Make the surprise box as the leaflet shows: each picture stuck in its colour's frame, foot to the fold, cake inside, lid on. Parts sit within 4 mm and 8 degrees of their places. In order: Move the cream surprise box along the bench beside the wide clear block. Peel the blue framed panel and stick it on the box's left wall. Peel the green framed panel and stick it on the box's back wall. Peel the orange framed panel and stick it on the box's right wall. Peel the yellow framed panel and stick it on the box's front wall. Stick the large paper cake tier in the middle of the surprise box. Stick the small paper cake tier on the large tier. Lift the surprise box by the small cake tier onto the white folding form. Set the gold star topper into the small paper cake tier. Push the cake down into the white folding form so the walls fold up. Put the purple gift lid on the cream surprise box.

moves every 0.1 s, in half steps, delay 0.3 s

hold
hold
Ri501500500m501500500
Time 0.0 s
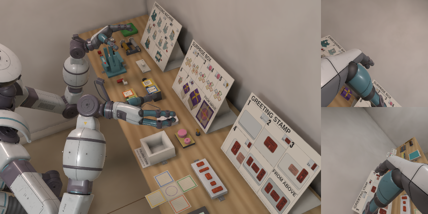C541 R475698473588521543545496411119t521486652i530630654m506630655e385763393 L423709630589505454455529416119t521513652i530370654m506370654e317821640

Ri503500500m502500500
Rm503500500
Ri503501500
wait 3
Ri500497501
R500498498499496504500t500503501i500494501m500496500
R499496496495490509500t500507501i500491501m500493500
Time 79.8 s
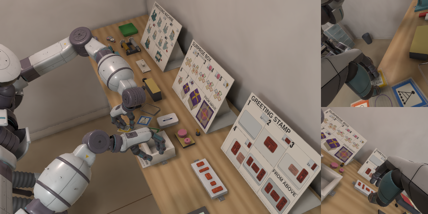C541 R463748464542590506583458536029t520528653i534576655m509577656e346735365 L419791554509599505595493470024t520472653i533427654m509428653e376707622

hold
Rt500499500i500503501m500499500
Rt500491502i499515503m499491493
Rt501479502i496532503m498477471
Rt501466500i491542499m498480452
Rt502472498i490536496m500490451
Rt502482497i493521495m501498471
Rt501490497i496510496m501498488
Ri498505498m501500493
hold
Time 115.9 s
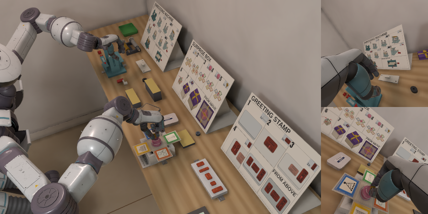C541 R461768509509600499595491529000t522540653i526562654m509556579e391722393 L409748658524594525458533416029t520472653i533424655m510422656e292701690

Rt501497499i499506501m500500501
Rt500492500i498513501m500499506
Rt499489500i497519500m500500507
Rt499489500i498512498m500500507
Rt499490500i498514499m500500507
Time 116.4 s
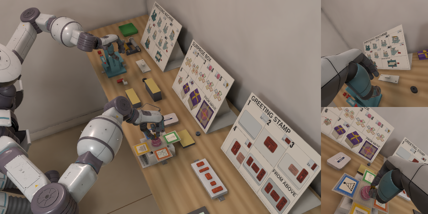C541 R461768509509600499595491529002t523538653i526565655m509555579e391722393 L409748658524594525458533416029t520472653i533424655m510422656e292701690

R500496500t500490500i499509499m500500503
R500484500t500489500i498512500m500500503
R506466503t500489500i499512500m500500502e502484504
R519446508501498496500t500488500i499513500e505480507
R536436515505494489500t500488500i500512500m500500502e507480511
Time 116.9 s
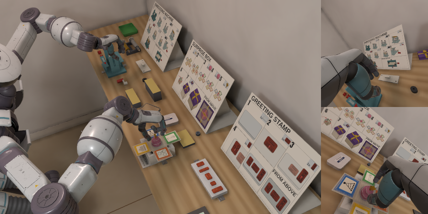C541 R461768509509600499595491529029t521522653i523587654m509555589e391722393 L409748658524594525458533416029t520472653i533424655m510422656e292701690

R556444525508492485500t500488500i500511500e512490513
R573462531512490480500t500490500i500511500e514498514
R577492532513490478500t501491500i500511500e514510512
R566518528512492480500t500490500i500511500e511512511
R540536517t500488499i500510500
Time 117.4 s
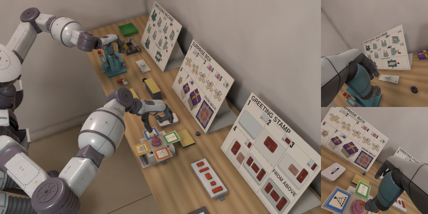C541 R470755513517599504593483532056t521504653i522605655m509555592e392718395 L409748658524594525458533416029t520472653i533424655m510422656e292701690

R517542506503498494500t500490499i500511500
R504536499i500510499
R500520500i500508498
Rt500499500
R500502500
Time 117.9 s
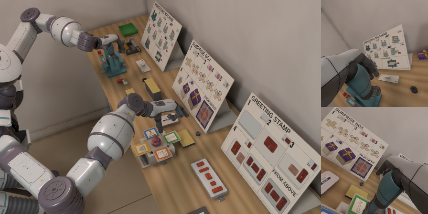C541 R482760517527596510589471535081t521488652i521623654m509555592e395721397 L409748658524594525458533416029t520472653i533424655m510422656e292701690

hold
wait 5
R498504500
R494508499
R492512497
R490514497
